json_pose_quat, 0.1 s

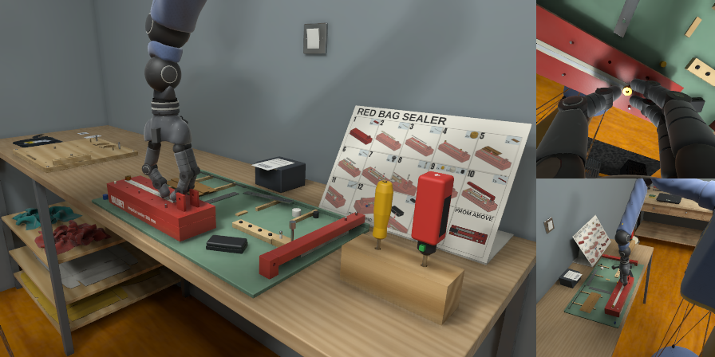R 575 -59 98, -1 -1 -100, 58 -82 0, 14, tips 0 -19 176, 15 17 178, -15 17 178. Camera 261 -917 406, 54 79 -30, 82 -57 0
{"arm": {"position": [0.575, -0.059, 0.098], "rotation": [0.002, 0.953, 0.303, -0.004], "gripper": 0.014, "thumb": [0.000, -0.019, 0.176], "index": [0.015, 0.017, 0.178], "middle": [-0.015, 0.017, 0.178]}}

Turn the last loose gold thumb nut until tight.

{"arm": {"position": [0.575, -0.060, 0.099], "rotation": [-0.004, 0.867, 0.499, -0.003], "gripper": 0.015, "thumb": [0.000, -0.019, 0.177], "index": [0.015, 0.018, 0.179]}}
